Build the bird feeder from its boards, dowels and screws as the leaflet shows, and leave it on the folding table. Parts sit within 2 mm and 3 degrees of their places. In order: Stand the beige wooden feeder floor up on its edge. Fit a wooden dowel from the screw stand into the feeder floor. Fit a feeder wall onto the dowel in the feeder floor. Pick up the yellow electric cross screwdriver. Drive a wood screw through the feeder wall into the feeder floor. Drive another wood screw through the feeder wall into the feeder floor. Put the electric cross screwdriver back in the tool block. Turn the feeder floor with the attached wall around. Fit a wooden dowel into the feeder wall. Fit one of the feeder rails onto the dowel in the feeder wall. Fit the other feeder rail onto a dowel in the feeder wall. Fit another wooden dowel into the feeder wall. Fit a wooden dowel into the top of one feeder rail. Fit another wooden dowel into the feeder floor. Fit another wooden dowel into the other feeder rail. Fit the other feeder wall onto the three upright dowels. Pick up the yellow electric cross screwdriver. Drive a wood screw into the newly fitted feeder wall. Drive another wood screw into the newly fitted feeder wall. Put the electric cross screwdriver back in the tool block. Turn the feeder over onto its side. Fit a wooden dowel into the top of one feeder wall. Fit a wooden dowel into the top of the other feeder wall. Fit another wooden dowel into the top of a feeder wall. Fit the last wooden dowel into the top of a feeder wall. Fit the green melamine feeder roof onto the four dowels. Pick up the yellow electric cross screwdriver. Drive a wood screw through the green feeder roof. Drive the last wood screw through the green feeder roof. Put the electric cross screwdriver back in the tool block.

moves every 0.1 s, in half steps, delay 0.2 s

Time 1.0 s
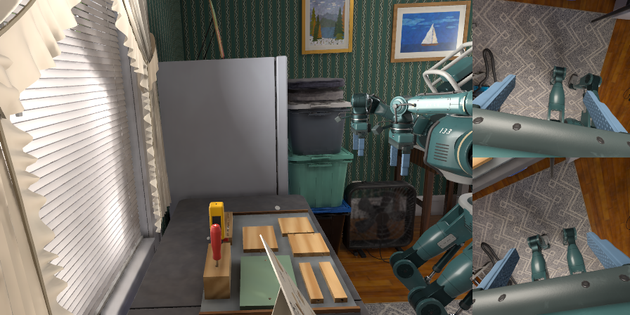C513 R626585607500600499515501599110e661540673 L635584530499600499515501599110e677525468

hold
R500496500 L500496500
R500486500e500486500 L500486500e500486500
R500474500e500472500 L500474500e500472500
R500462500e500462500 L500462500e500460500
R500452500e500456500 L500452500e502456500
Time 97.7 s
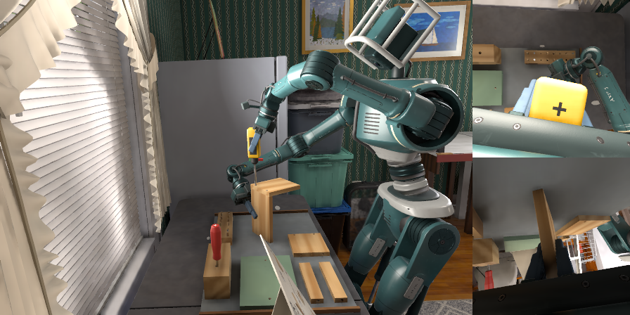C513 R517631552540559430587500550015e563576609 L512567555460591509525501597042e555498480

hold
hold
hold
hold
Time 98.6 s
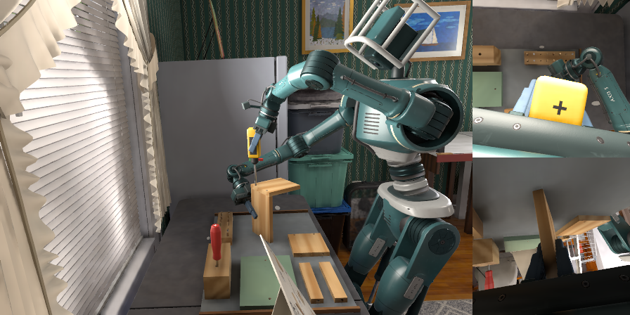C513 R517631552541559430587499550015e563576610 L512567556459591509525501597042e555498480

R550394515505464538500 L479464462498496506500
R562390517505454548500 L453482429498492514500
R564392513503446556500 L430510401496486518500
R562418515509446560500 L444512399498490506500e501504432
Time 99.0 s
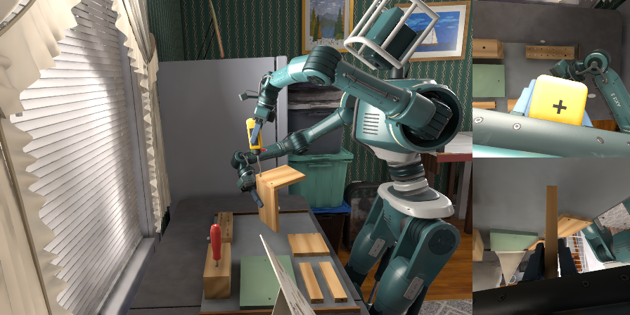C513 R525618555541570441577509563016e567574621 L511558551463593509522499598041e556495477

R556432505513446560500 L448522393500492500500e502512428
R548448493513446560500 L448530393500492500500e501520430
R538468479513446558500 L450536397500492500500e499526438
R529482471515448556500 L450540401500492502500e501528442
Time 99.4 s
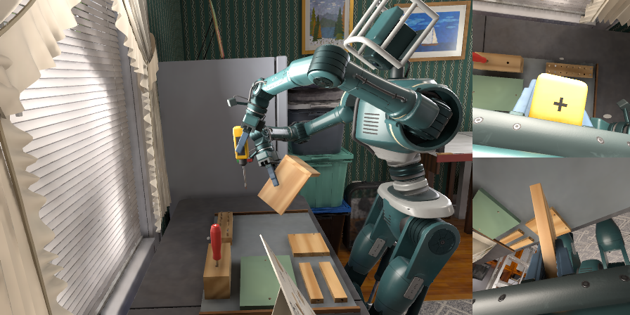C513 R537600556521590463533529590015e570564635 L498564527458591505514502599042e556498459

R519498456515450556500 L452548403500492500500e501532448
R511514446515450556500 L452552403498492500500e501536454
R503530432513450556500 L454560409498492500500e499540462
R496542424513450556500 L458570415500492502500e499540468
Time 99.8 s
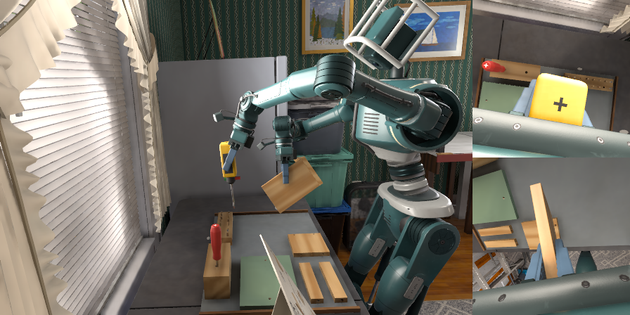C513 R542599547492597476485523596015e566563631 L487574506458591502509502600042e556504448

R492544428513458546500 L467578433500490502500
R491538442509468534500 L479578454500492502500
R495524466506482520500 L490560478500494500500
L496534492
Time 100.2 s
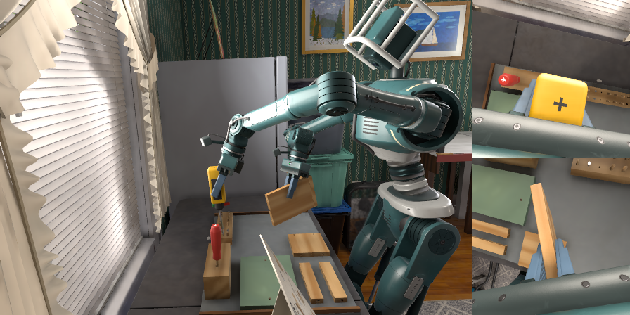C513 R540607534468592477453505588015e562567622 L480588493458591499503502600042e556511444

L500510502
L502502502
hold
hold
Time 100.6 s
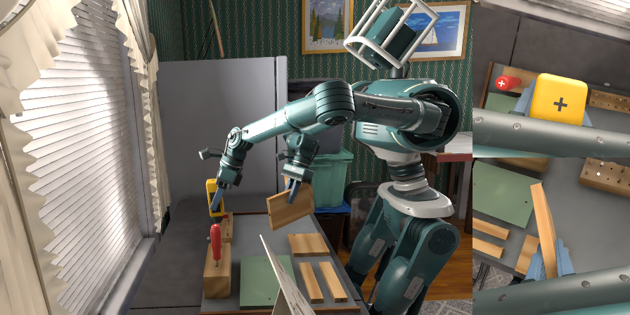C513 R540609531463590477449501586015e561568618 L479594491458591499502502600042e555516444

L502498500
hold
R500500502
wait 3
L498506500500500508500
L496514500500502514500
L498524500e500522490
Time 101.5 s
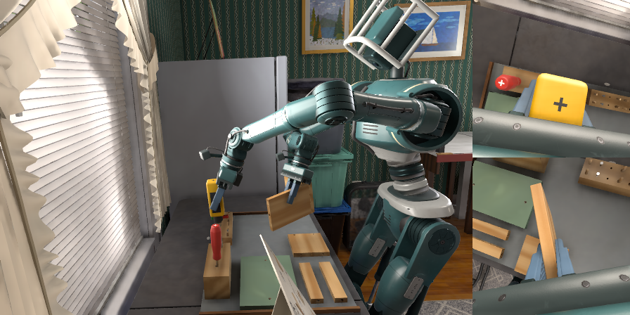C513 R540609531463590477449501586015e562568619 L479595491458591499502502600042e555516444

L500526500500500504500e496530494
L502524500e496520500
L500516500
L500508500
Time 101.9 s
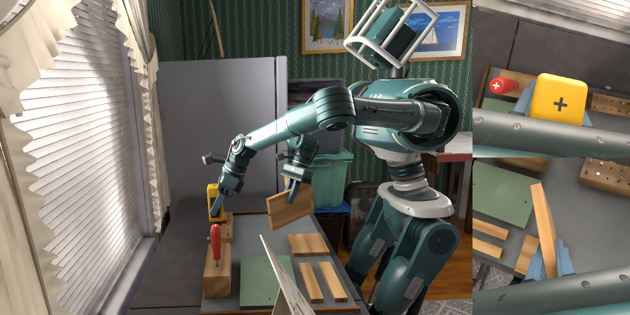C513 R540609531463590477449501586015e562568619 L479600491452588499502502600042e554521442

hold
hold
hold
hold
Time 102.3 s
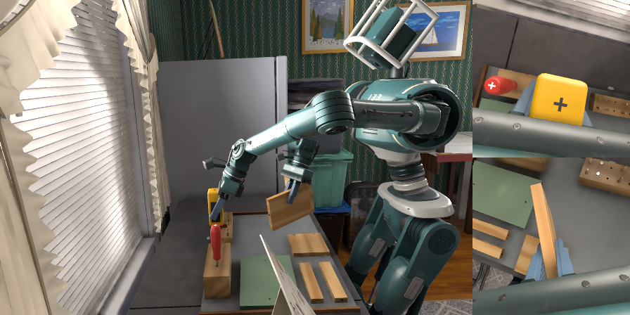C513 R540609531463590477449501586015e562568619 L479602491452588499502502600042e554522443

hold
L502496500
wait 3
L502512500
L502530500
L502546500
L502550500
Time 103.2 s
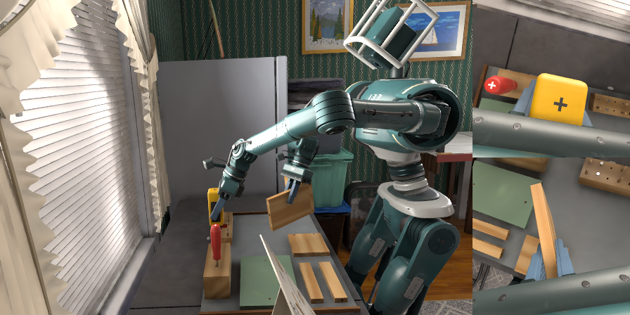C513 R540609531463590477449501586015e562568619 L479602491452588499502502600042e554522443

L500536500
L500522500500500500524
L500508500500500500500
hold
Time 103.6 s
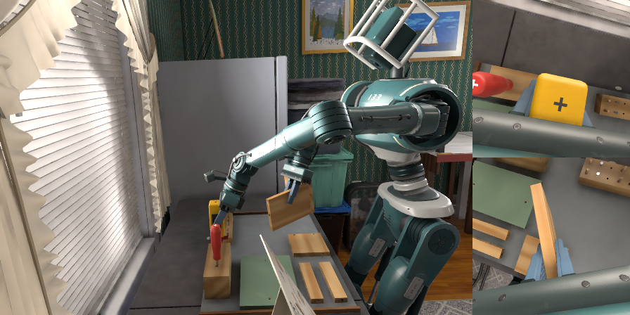C513 R540609531463590477449501586015e562568619 L479612491452588500502502600042e553528444

L502500500
hold
hold
L502498500
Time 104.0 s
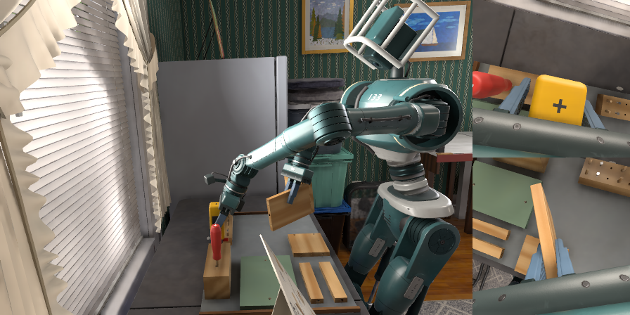C513 R540609531463590477449501586015e562568619 L479613491452588500502502600066e553528444

L510484500
L518466498e508470486
L530444499e515458476
L538430501e521450470
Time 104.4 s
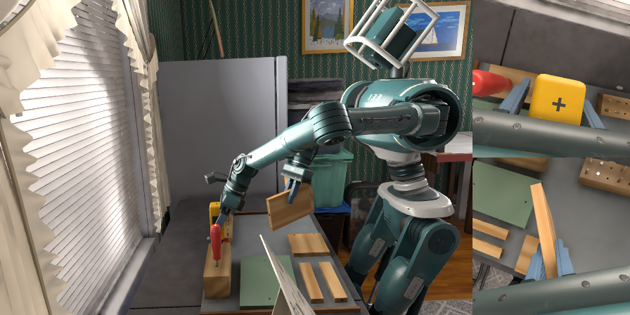C513 R540609531463590477449501586015e562568619 L480611491452588500502502600066e554525443

L544420503e523448472
L548424505502498492472e523452476
L554458521509490470500
L555496537513482446500
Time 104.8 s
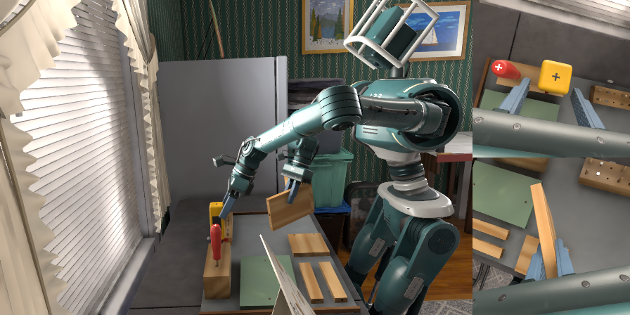C513 R540609531463590477449501586015e562568619 L487598491452587499502502600066e557517438

L555520547517478434500
R500500500 L553524551519476432500
L555524551519478432500
L553522553519478432500e473552553
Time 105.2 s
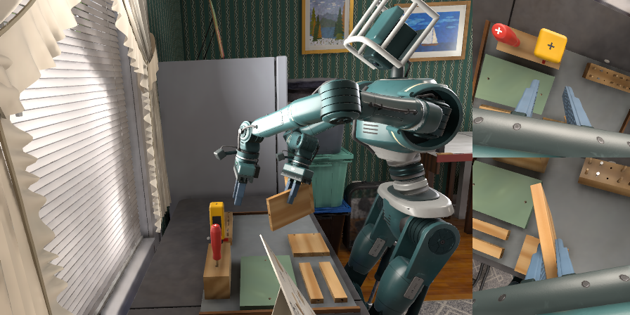C513 R540609531463590477449501586015e562568619 L500595498487599504487494599038e554519443

L551520551517478432500e479554556
L551516551517478432500e481560558
L549514551517478434500e487570558
L545512549517478436500e493570560
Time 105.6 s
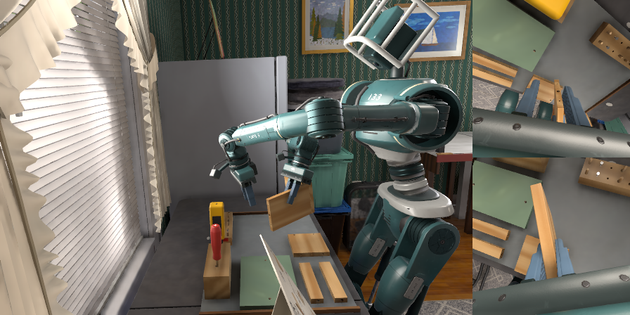C513 R540610531463590477449501586015e562568619 L511600509534592518467494594038e549531455

L537512541515482446500
L527508531511486462500
L514504516506492480500
hold
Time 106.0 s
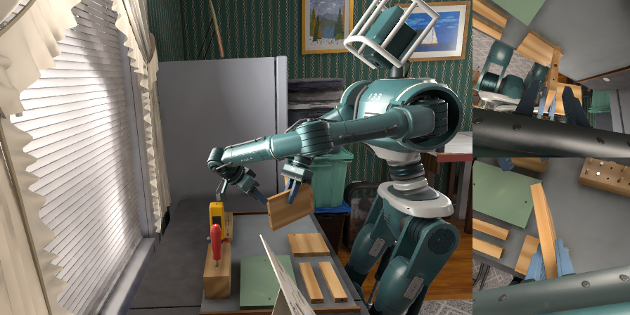C513 R540609531463590477449501586015e562568619 L519602517562571533453500588038e548541464

hold
hold
L506506502496500506500
L514512506492500510500
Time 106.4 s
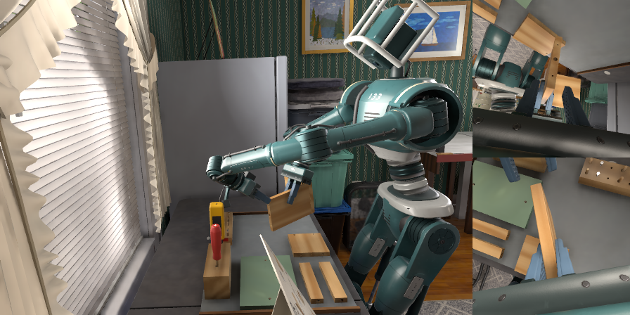C513 R540610531463590477449501586015e562568619 L521602520567564537450502587038e548545466

L524520513494500508500
L530528517498500504500
L532534519500500502500
L530534517
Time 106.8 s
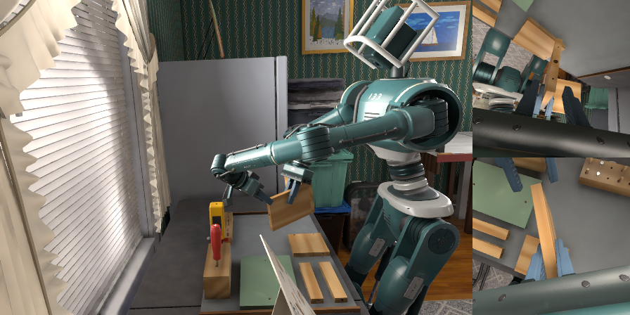C513 R540610531463590477449501586015e562568619 L524605521564568535450502587038e549543462

L526526515
L518518510e500502498
L510510506
hold
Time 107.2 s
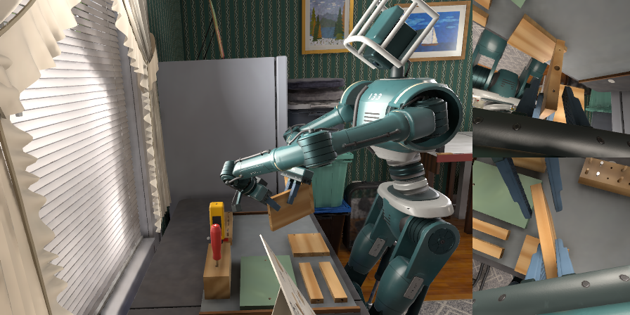C513 R540610531463590477449501586015e562568619 L530611525563569535450502587038e550546460

hold
L500500500500500500462
hold
L500500500
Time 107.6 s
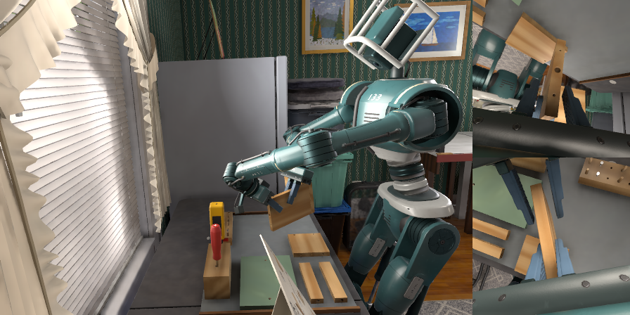C513 R540610531463590477449501586015e562568619 L531613525563569535450502587038e549546460

hold
hold
hold
hold
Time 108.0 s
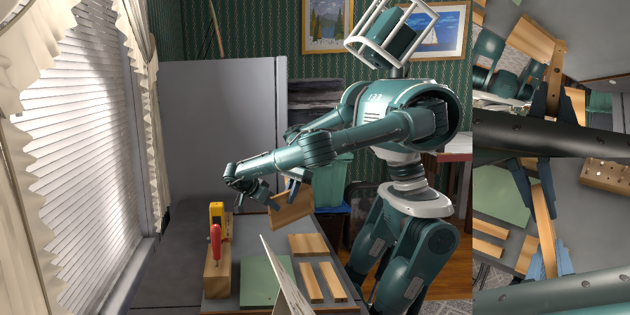C513 R540610531463590477449501586015e562568619 L531613525563569535450502587015e549546460

hold
R500500500500500502523
hold
hold
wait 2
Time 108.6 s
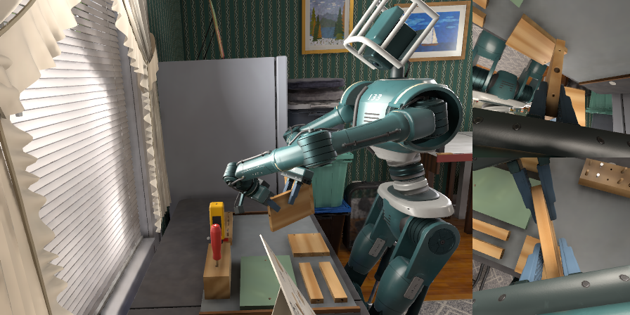C513 R540609531462590476449501586034e562568619 L531613525563570534450502587014e549546460

hold
R504492504
R510474508
R520450512500502498500
R528430519500506496500
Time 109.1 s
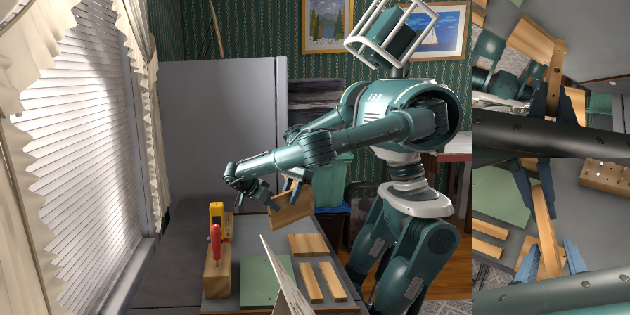C513 R540609531463590477449501586038e562568619 L531613525563570534450502587014e549546460

R528432519496522490484
R518452514488546480500
R508470510485562472500
R502480510483568470500
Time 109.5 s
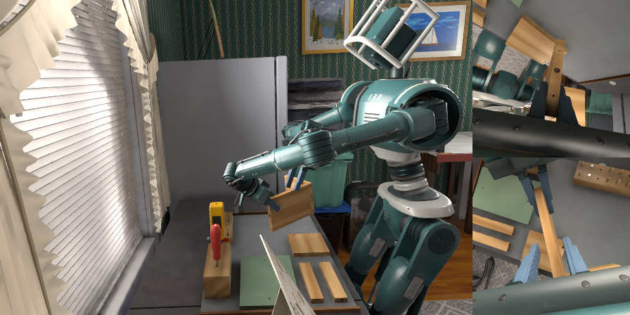C513 R546595535465591478459506591038e559563619 L531613525563570534450502587014e549546460

R500484512485570472500e496496498
R496486512485570472500e490472508
R492488514487570472500e492474512 L506488496
R490490516487570472500e496474516 L514470488502500500500
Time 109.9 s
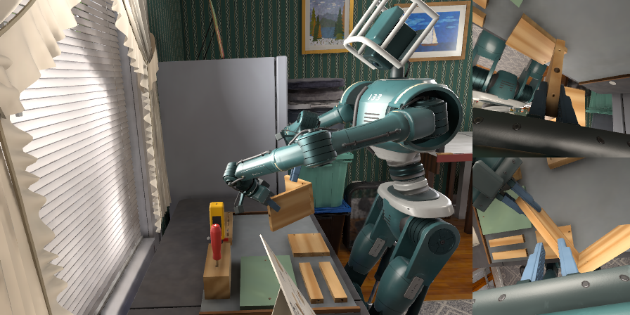C513 R546591537474595481503520598022e559564618 L531613525563570534450502587014e549546460

R486492518489572474500e500482516 L523444476500500504500
R482494520489572476500 L533420469500502506500
R482498520489572476500 L541406463500504508500
R478500522491572476500e508506506 L543404463500504508500e525434431
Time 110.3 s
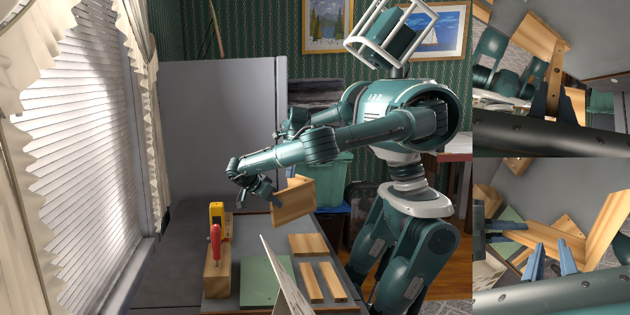C513 R544589540485597483555523580022e558559621 L534607523561571534450501587014e550541454

R473502523493572476500e510512510 L545402465498504512500e529430437
R471504525493572476500e510502514 L547402471498506516500e533432445
R469506525492574478500e508488522 L546404479495508524500e535430455
R465508525494574478500 L548406491493510534500e535424469
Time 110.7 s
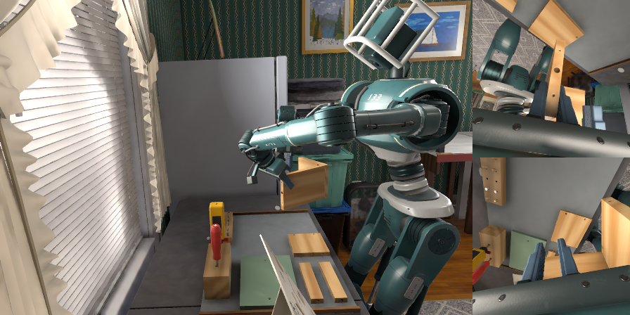C513 R539589545493598482591514540022e560561623 L542588515555577531452499588014e555527439

R463510527494574478500 L540424507491514546500e528424489
R463512529494572478500 L525452527489518556500e516428514
R459516529496572478500 L507484546487520562500e499434544
R457516529496572480500 L491514558487520562500e487444568
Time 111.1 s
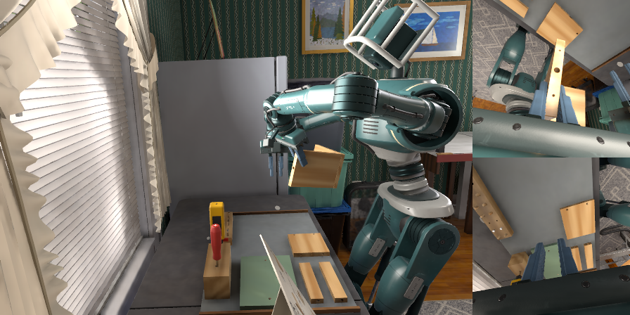C513 R532591550499598479599498487022e562560627 L551569513535591523460492591014e563511432

R457518529496574480500 L475540561487520562500e480452588
R455520529496574480500 L461556565487520562500e476462608
R453522531496572478500 L453564567487520562500e471480621
R451524531496572480500 L449570565487520560500
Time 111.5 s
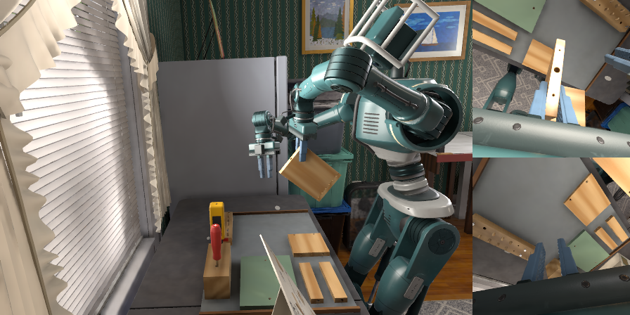C513 R523594557503597475577482438022e564562628 L549571524490599511479487597014e561497445

R451526529496574480500 L445574561489518558500
R451528529496574480500 L441576557489518556500
R451528529496572480500 L443574551489516550500
R451530529496574480500 L449574545489514544500e480592588
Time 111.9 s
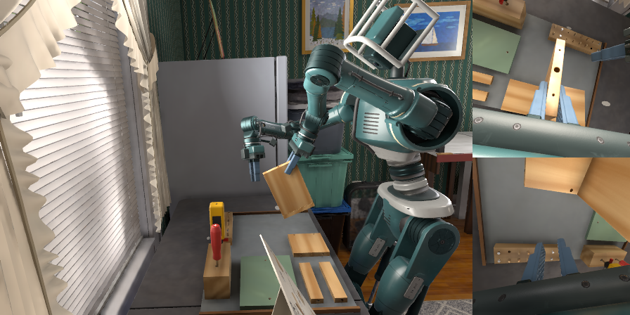C513 R512600564504595470524470408022e565564628 L538587540444583507501492600014e554499479

R451532527496574480500 L463562533493510532500e479600548
R451534527496572480500 L482544514496504516500e484578514
R451534527494572480500 L492524500e490540496
R453534525494574480500 L498510498500500500500
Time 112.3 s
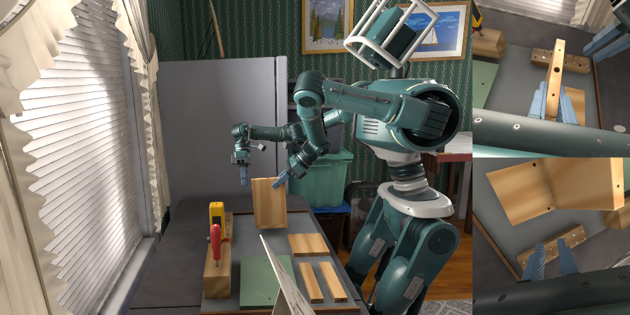C513 R502607570501594466469468410022e565566626 L529601549424564509511499599014e550516491

R453536523494574480500
R455538523492574482500
R460540519492574482500
R462542519492574480500 L500500500500500502500
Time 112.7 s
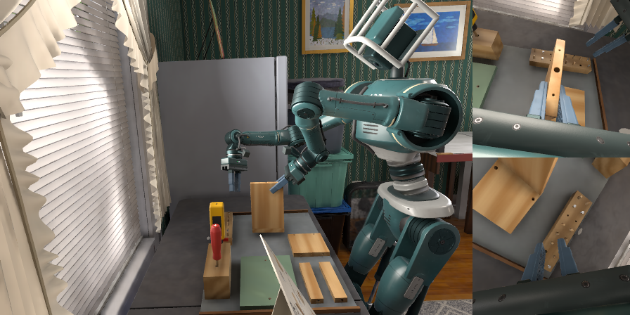C513 R493614575497593463428472437022e564567623 L529603549424564509511500599014e550518490

R464540513490572482500
R466540511488574482500
R472542507488574482500
R476542505488574484500
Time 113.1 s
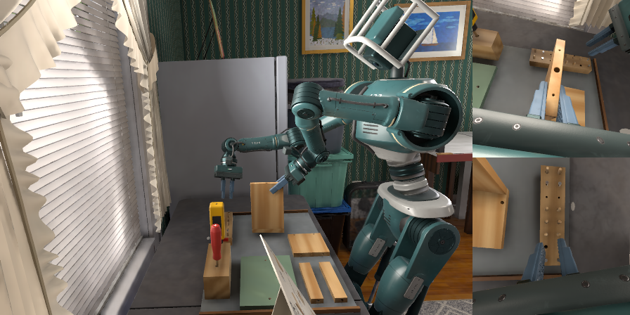C513 R484624579488591460402484492022e563570618 L529604549424564509511500599014e550519491

R482538502488564486500
R486530500490550490500
R492518500494534492500
R496508500
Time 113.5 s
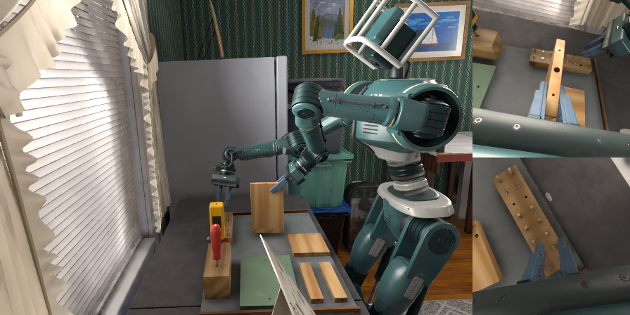C513 R480631580480590460407495536022e564573616 L529604549424564509511500599014e550518491

hold
hold
hold
hold
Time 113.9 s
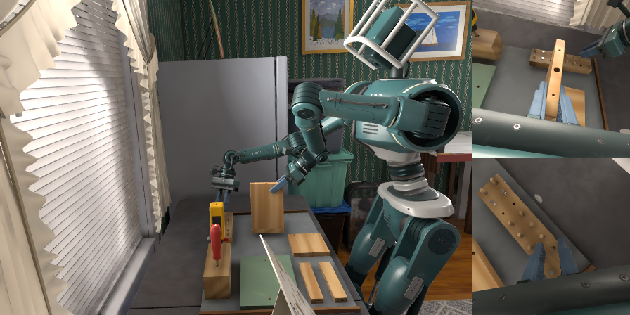C513 R479634580477589461413500550022e564574615 L529604549424564509511500599014e550518491

hold
R500498500
hold
R500498500
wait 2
L500510500502500502500e496524496
L498522498e492544488
L498522498e492544486
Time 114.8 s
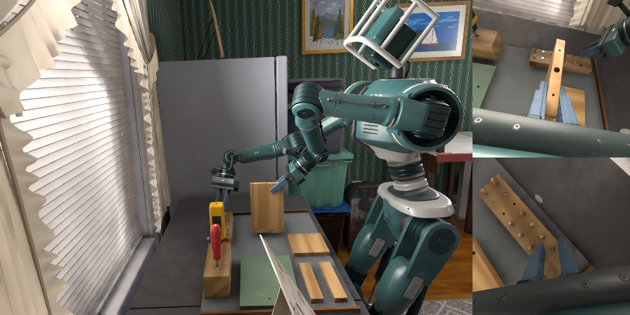C513 R478633580477589461413499550022e564574615 L529604549424564509511500599014e550518491

L498512500e496530492
L502506500e498514496
L502502500500500502500e500510500
hold
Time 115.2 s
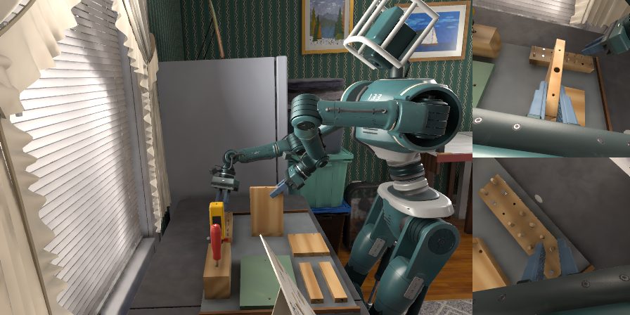C513 R478633580477589461413499550022e564574615 L529608549423563509511499599014e548526488

hold
R500500502 L500500500500500500523
R502504502500502500500
R502504502
